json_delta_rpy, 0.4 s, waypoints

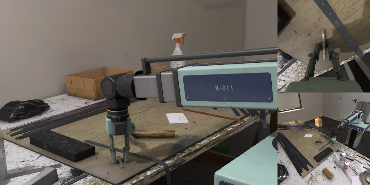R 618 -18 15, 0 0 -100, -62 -79 0, 24. Camera -165 758 493, 65 -72 -24, -75 -66 -3

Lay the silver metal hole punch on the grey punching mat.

{"arm": {"grip": 0.00}}
